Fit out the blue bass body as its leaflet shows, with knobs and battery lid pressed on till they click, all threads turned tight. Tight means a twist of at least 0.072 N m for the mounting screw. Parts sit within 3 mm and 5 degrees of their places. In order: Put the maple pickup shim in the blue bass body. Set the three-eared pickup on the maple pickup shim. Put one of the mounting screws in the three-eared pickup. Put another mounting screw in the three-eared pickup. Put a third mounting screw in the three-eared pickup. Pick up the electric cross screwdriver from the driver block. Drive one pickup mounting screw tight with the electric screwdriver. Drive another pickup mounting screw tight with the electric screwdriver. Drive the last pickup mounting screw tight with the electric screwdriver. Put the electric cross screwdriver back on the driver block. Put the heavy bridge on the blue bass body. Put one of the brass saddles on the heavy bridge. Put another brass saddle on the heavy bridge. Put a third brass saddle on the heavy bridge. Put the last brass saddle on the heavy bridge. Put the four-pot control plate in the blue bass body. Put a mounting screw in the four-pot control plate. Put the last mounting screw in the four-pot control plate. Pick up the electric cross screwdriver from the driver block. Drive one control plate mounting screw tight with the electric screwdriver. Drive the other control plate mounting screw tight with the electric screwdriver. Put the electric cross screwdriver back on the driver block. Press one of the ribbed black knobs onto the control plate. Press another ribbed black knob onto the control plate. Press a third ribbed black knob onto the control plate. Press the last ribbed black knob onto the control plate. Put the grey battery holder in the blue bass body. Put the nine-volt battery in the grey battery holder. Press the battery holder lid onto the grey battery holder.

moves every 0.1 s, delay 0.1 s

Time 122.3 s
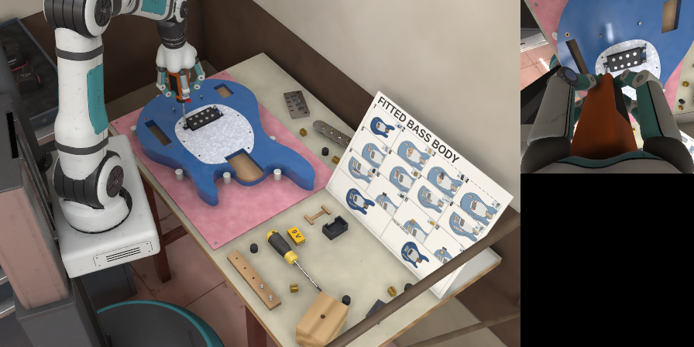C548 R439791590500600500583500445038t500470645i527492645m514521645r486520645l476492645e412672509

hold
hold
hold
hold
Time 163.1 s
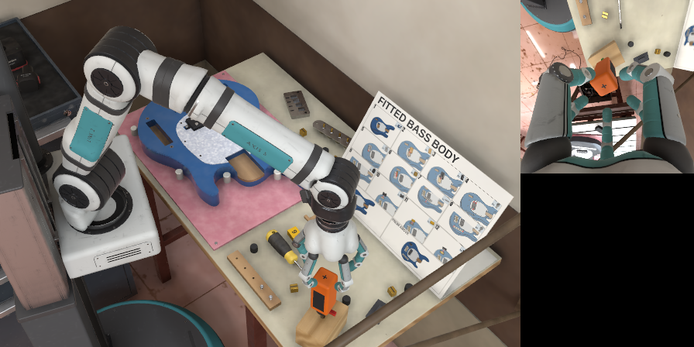C548 R525772440500600500588500453069t500458647i540487646m525534647r475534646l460487646e434674472

R495482543500495500500
R494498549500494500500
R493509552500494500500
R494513551501494500500
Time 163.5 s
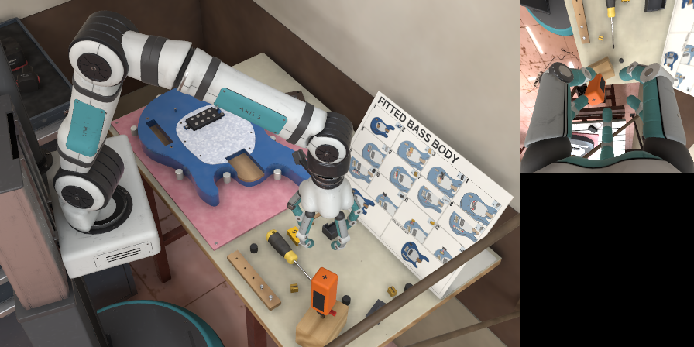C548 R523769461500600499592500461069t500458647i540487646m525534647r475534646l460487646e428672478

R494515550501494500500
R494515550501494500500
R493515551501494500500
R494514551501494500500
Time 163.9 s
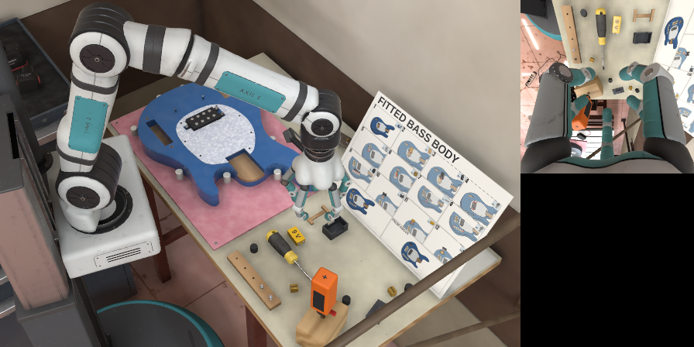C548 R520776484500600500595500470069t500458647i540487646m525534647r475534646l460487646e428671483

R494515550501494500500
R494515550501495500500
R493515550501495500500
R494514550501494500500
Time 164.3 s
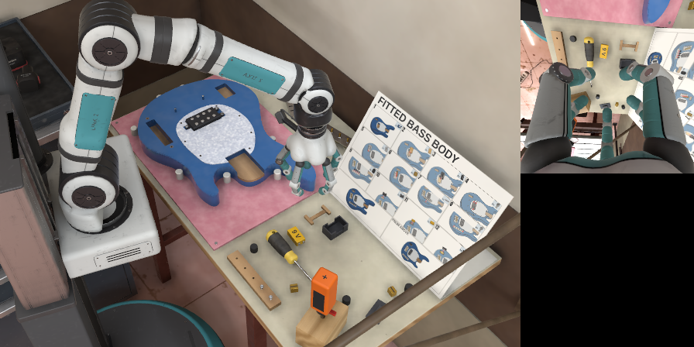C548 R518783507500600500597500478069t500458647i540487646m525534647r475534646l460487646e430672488

R494514550501494500500
R494515550501494500500
R494515550501494500500
R494514550501494499500
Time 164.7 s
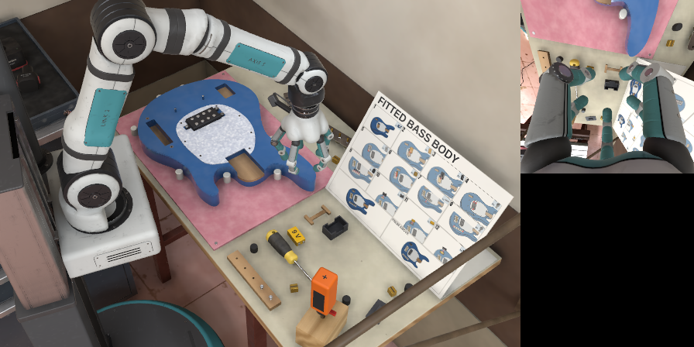C548 R516789529499600500599501487069t500458647i540487646m525534647r475534646l460487646e435675496

R493514550501494499500
R493514550501494500500
R494514549501494500500
R495514549501494500500
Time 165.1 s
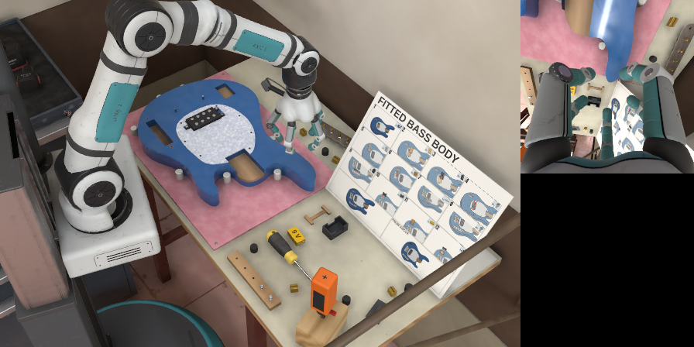C548 R513797555500600500600500497069t500458647i540487646m525534647r475534646l460487646e440679506

R494514549501494500500
R494515550501495500500
R494515550501495500500
R494514549501494500500
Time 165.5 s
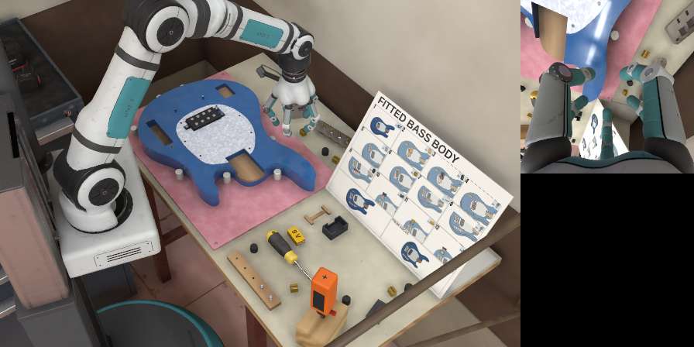C548 R511803575500600500600500504069t500458647i540487646m525534647r475534646l460487646e445687518

R494514549501494500500
R494514549501494500500
R494515549501494499500
R494515549501494499500
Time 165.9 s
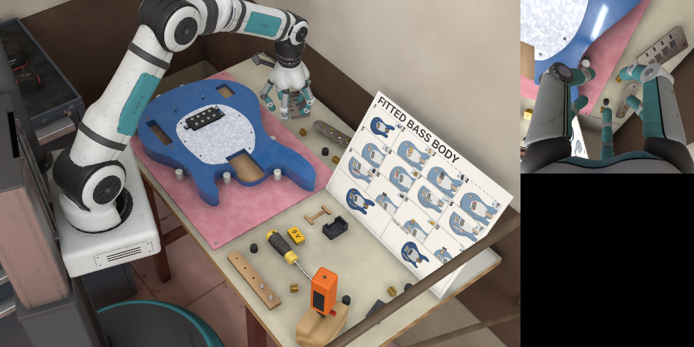C548 R509810597500600500599500514069t500458647i540487646m525534647r475534646l460487646e449698531

R494516548500494500500
R495517544501495500500
R496516530501497500500
R497513515501498500500
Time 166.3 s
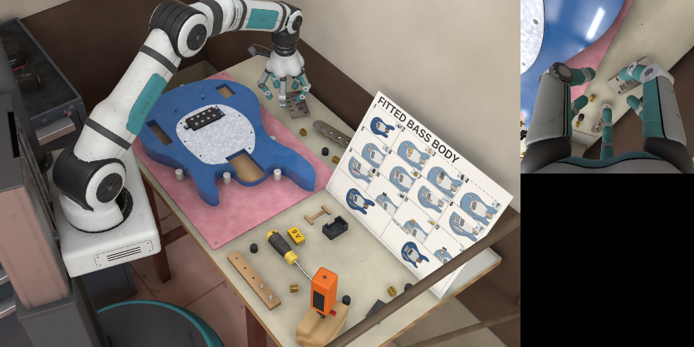C548 R507818616499600499598501521069t500458647i540487646m525534647r475534646l460487646e451711543

R498507505
hold
R500498499
hold
Rt500499500i501500501r499501500l499500501
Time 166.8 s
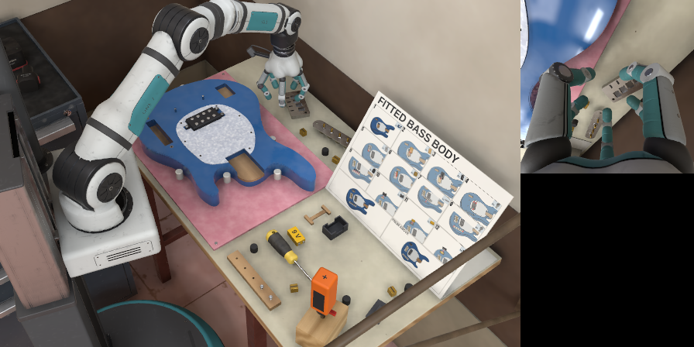C548 R507820618500600500598500522069t500458647i540487646m525534647r475534646l460487646e451713544

Rt500493502i511496503m504505502r496506502l489496503
Rt500478504i534489502m513518504r487518504l466489503
Rt500463502i551483495m522530502r479528503l449483495
Rt500465498i557481483m522531498r479529499l443481482
Rt500474496i536488486m516522496r483523496l458486480
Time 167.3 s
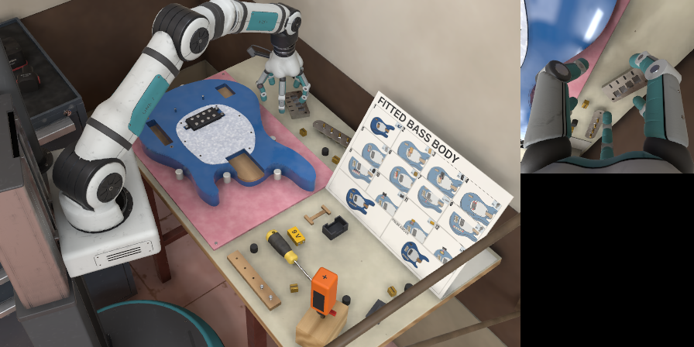C548 R507820618500600500598500522135t500423650i589471645m544561650r456560650l412471645e451713544

Ri518494489r491513496
Ri510497492l490497492
Rt500498499i508498493
Rt500505500m500500499r501499499
